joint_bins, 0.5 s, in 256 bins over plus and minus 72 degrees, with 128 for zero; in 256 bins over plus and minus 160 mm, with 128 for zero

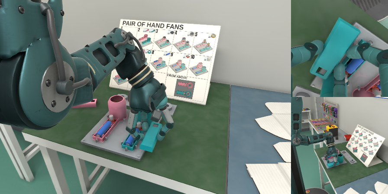R joints -32 -19 108 -40 -92 -87, 268 33 58, -1 -1 -100, -47 88 0, 33, tips 0 -35 153, 17 10 149, -17 10 149. Torso joints 808. Base. Camera -22 -267 422, 59 62 -51, 72 -69 0

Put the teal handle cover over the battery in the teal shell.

105 136 123 130 109 147 32 128 128 128 128 128 128 128 128 128 128 128 128 128
